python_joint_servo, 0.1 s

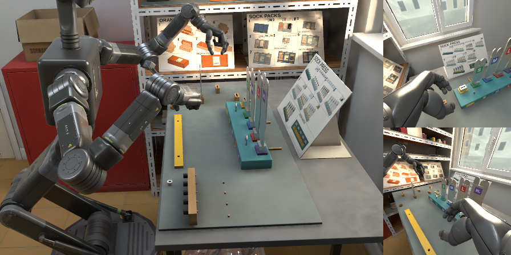R joints 33 69 -4 121 106 -68 20, 392 -229 263, -11 57 -82, 88 43 18, 28, tips 15 25 125, 23 69 126, 6 68 126, -10 40 66, -22 39 59. L joints 65 40 -18 87 68 -90 25, 582 273 272, 0 -46 -89, -99 10 -5, 29, tips 15 -25 124, 24 -68 125, 6 -69 126, -10 -40 66, -21 -39 59. Torso joints 255. Base. Camera 332 -1366 807, 7 87 -48, 99 -10 -4
right.servo_j([0.575, 1.203, -0.064, 2.104, 1.857, -1.192, 0.355])
right.gripper.move(0.028)
right.move_thumb(0.015, 0.025, 0.125)
right.move_index(0.023, 0.069, 0.126)
right.move_middle(0.006, 0.068, 0.126)
right.move_ring(-0.010, 0.040, 0.066)
right.move_little(-0.022, 0.039, 0.059)
left.servo_j([1.135, 0.705, -0.309, 1.512, 1.185, -1.564, 0.434])
left.gripper.move(0.029)
left.move_thumb(0.015, -0.025, 0.124)
left.move_index(0.024, -0.068, 0.125)
left.move_middle(0.006, -0.069, 0.126)
left.move_ring(-0.010, -0.040, 0.066)
left.move_little(-0.021, -0.039, 0.059)
torso.move(0.255)
base.move(0.000, 0.000, 0.000)

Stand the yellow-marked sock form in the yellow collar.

right.servo_j([0.577, 1.202, -0.067, 2.103, 1.857, -1.193, 0.355])
left.servo_j([0.950, 0.828, -0.141, 1.510, 1.355, -1.547, 0.348])
left.move_ring(-0.010, -0.040, 0.065)
